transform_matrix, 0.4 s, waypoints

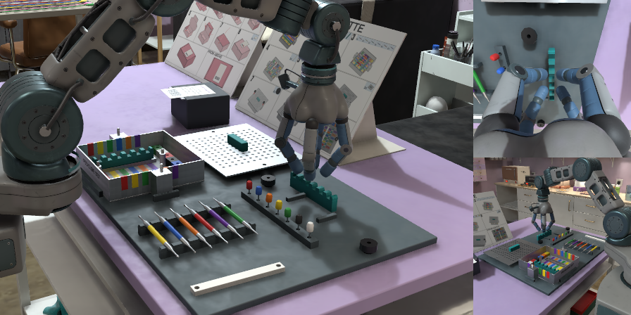R 657 -153 72, 0 0 -100, 72 -70 0, 29, tips 0 -24 158, 23 0 157, 0 24 157, -24 0 157. Base. Camera -19 -1006 544, 48 79 -39, 86 -51 2
matrix: 0.697 0.717 -0.003 0.657 0.717 -0.697 -0.004 -0.153 -0.005 0.000 -1.000 0.072; gripper: 0.029; thumb: 0.000 -0.024 0.158; index: 0.023 0.000 0.157; middle: 0.000 0.024 0.157; ring: -0.024 0.000 0.157
base: 0.000 0.000 0.000

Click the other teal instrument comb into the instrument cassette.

matrix: 0.696 0.718 -0.002 0.657 0.718 -0.696 -0.004 -0.152 -0.005 0.001 -1.000 0.047; gripper: 0.030; index: 0.024 0.000 0.157; ring: -0.024 0.000 0.158
